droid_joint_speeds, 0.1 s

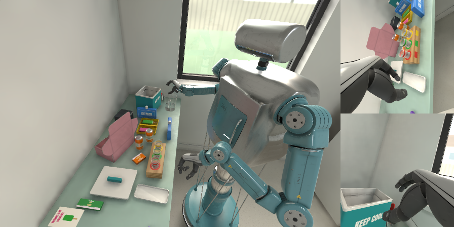R joints -46 25 35 121 -40 -55 116, 222 -651 258, 52 -54 -66, -8 -80 59, 66, tips 15 6 124, 21 88 125, 4 87 126. L joints 11 32 -44 133 12 -74 -9, 357 105 197, 35 20 -91, -51 86 -1, 14, tips 15 -27 124, 16 -68 125, 6 -43 74. Torso joints 455. Base. Camera 568 497 837, -25 -78 -57, -96 28 4

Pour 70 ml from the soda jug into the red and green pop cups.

[0.11, 0.15, 0.07, 0.02, 0.77, -0.51, -0.30, 0.30, 0.000, 0.000, 0.000, 0.000, 0.000, 0.000, 0.000, 0.000, 0.000, 0.01, 0.00, 0.00, 0.02, 0.00, -0.03, 0.00, 0.86, 0.000, 0.000, 0.000, 0.000, 0.000, 0.000, 0.000, 0.000, 0.000, -0.006, 0.000, 0.000, 0.00]
